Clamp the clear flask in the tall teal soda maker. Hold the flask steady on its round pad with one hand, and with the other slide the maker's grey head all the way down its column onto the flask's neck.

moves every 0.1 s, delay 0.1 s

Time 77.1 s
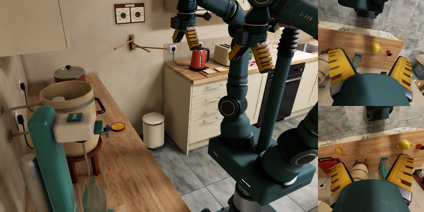C528 R526559481500600500543500410087e591549519 L568559422500600500543500410087e639552407

hold
R497504499499499501500 L497501498
R493510497498497502500 L493504496500501501500
R487518494496495504500 L486507493499501503500
R482526491494493505500 L481508491498501504500
R478533488492492507500 L475509489498502505500
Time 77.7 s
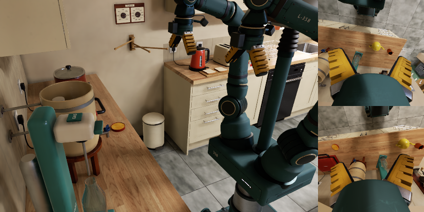C528 R521566478495600494550498413087e591549521 L562561419497600499542500409087e637552406

R473541486490490508500 L468510488498503506500
R471544485490489509500 L464510488498503507500
R470546484489490509500e492501508 L462510489498502507500
R470547483488490509500e488502509 L461509491498502507500
R471547483488490510500 L461508491498503507500
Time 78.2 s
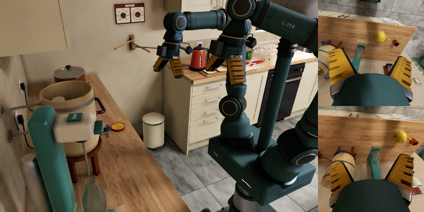C528 R506590470483595474566491425087e586550527 L543566413485599496538502407087e627553404

R471547482489491510500 L461507492497503507500
R472546482489492509500 L462506494497503508500
R472547482488492509500 L461506495498503508500
R472547482488492509500 L460506494498503508500
R472546481488493509500 L460506495497502508500
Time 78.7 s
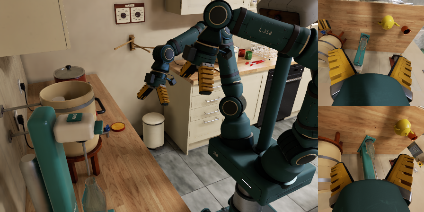C528 R491615461475584452578489438087e566556537 L522570410472596493532502405087e613555403

R472546480488494509500 L461506496497502508500
R473546480488494509500 L462506496498503507500
R474547478488494509500 L461506496498504508500
R474546478488495509500 L460507496497503508500
R474546477488496509500 L461508497497503508500
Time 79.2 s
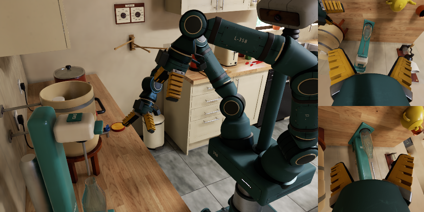C528 R477640449469567433586490450087e539572543 L501573408459591490527502404087e599559403

R474546477489496509500 L462508497497503508500
R474545475489497509500 L461509497498503508500
R473544473488497510500 L461512497498503508500
R473542472489498510500 L463514497497503508500
R476537473490499509500 L468514497497503507500
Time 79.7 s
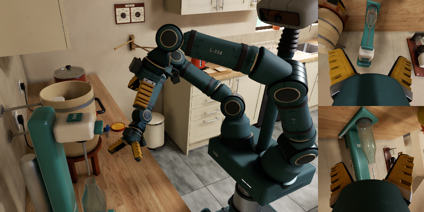C528 R462663436464547419590495457087e515599540 L480579406447584489521501402087e586565404

R480530474491499508500 L474514498498503507500
R485521478493500506500 L481513498499502506500
R489512482496500504500 L488511499499501504500
R493507488497500503500 L494507499
L498503499
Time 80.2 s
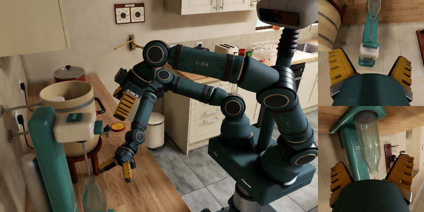C528 R455673424461534414591500459087e505618535 L471585406439579489518500402087e582568403

hold
hold
R500501499 L500500500
R497503493 L497504499
R493506487 L493509499
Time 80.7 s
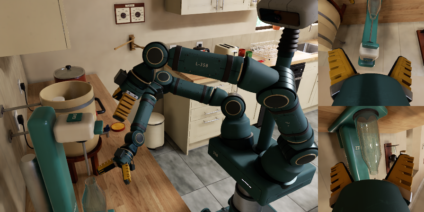C528 R454674423461533414591500458087e505619534 L470586405439579489518500402087e581568403

R489510479 L488514498
R486512473 L485518498500499500500
R485513470 L484520497
R485512471 L485519498
R488510474 L487517498
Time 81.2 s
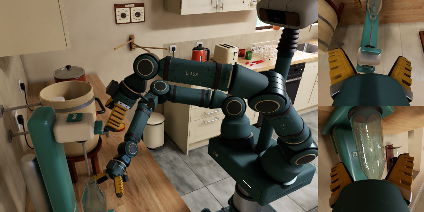C528 R447680410461533414591500459087e501630521 L463595404440579489519500402087e575573403

R490508479 L489513498
R493506484 L492510498
R495505489 L495507499
R498502494 L497504500
L499501500
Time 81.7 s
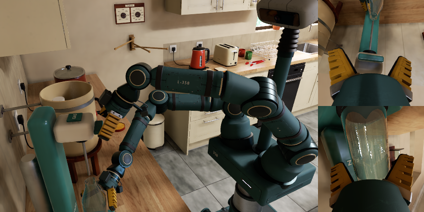C528 R444683402461533414591500459087e500636513 L459600404440579489519500402087e571576404

hold
R500500500500500500460 L501499500500499501460
R500500500500500500460 L500500500500499501460
R500500500500500500460 L500500500500500500460
R500500500500500500460 L500500500500501499460
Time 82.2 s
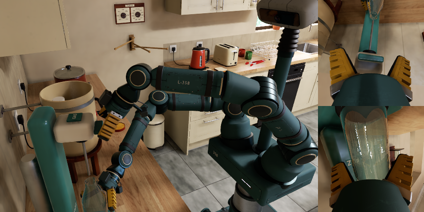C528 R444683402461533414591500459074e500635513 L459600404439578488519500402067e572576404

R499500500500500500490 L500500500500500500475
R500500500500500500490
R500500500500500500490 L500500500500500500500
hold
hold
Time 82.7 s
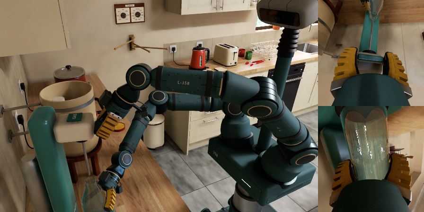C528 R444683402461533414591500459072e500635513 L459600404439579488519500402056e572576403

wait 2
L500506500
L500513500e501502494
L500523500
L500530500
L500538500
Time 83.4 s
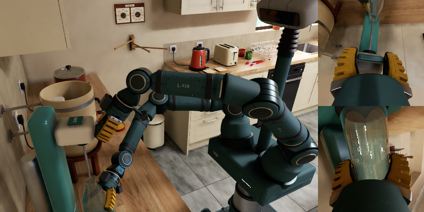C528 R444683402461533414591500459072e500635513 L459606404439578488519500402056e572576401

L500544500
L500548500
L500548500
L500545500
L500541500
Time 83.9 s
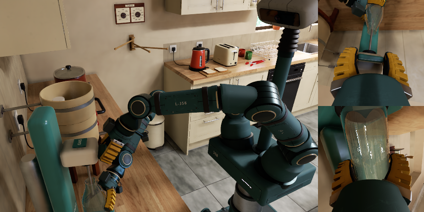C528 R444683402461533414591500459072e500635513 L459628404439578488519500402056e571578399

L500535500
L500530500
L500523500
L500518500
L500514500
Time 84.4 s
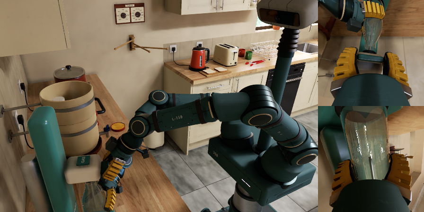C528 R444683402461533414591500459072e500635513 L459643404439578488519500402056e569581399

L500509500
hold
hold
R500500500500500500512 L500506500500500499529
hold
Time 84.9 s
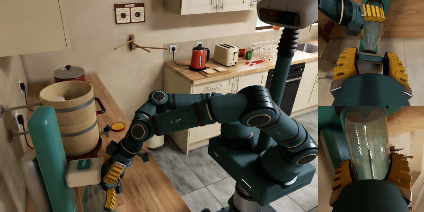C528 R443683402461533414591500459072e500636513 L459645404439578488519500402056e568581399

hold
L500505500
hold
hold
R501500502 L501498500
